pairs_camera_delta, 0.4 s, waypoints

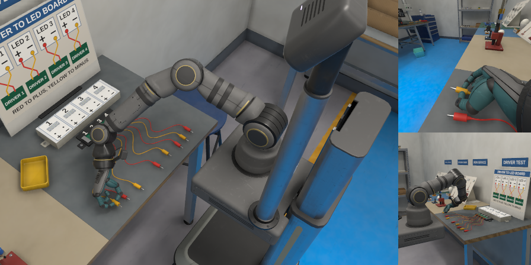R -253 217 1207, 51 77 38, -66 63 -41, 2, tips 14 27 90, 16 47 92, 6 37 54. Base. Camera 1117, 7 -62 -78

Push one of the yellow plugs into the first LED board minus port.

position x=-15 y=-35 z=-23 rotation rx=+7.3 ry=-12.2 rz=+3.3 grip=-2 thumb thumb_x=+1 thumb_y=+7 thumb_z=-3 index index_x=+1 index_y=-7 index_z=-3 middle middle_x=+0 middle_y=+1 middle_z=-2 | base forward=+0 left=+0 turn_left=+0.0
